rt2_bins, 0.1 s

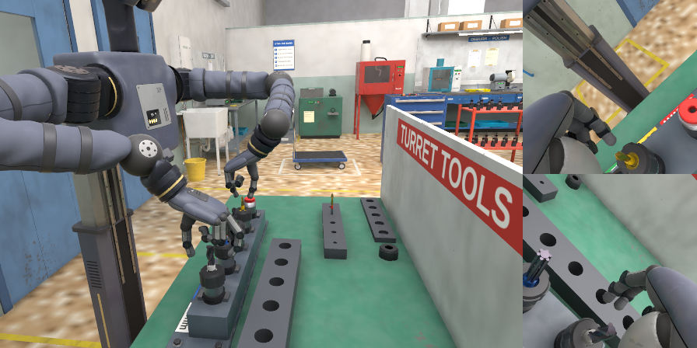R 384 -278 169, 0 0 -100, 95 32 0, 62, tips 15 8 124, 24 85 125, 6 85 125, -10 41 64, -22 40 58. L 346 19 173, 0 0 -100, 100 -5 0, 15, tips 15 -25 124, 16 -66 125, 6 -44 73, -10 -41 66, -21 -39 59. Base. Camera 646 -811 494, -27 92 -29, 96 27 -4

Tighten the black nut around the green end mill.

0 127 134 132 128 128 138 91 128 128 128 128 128 128 128 128 128 128 128 128 128 128 128 128 128 128 129 128 167 213 128 131 129 127 124 128 128 128 128 128 128 129 128 128 129 128 128 128
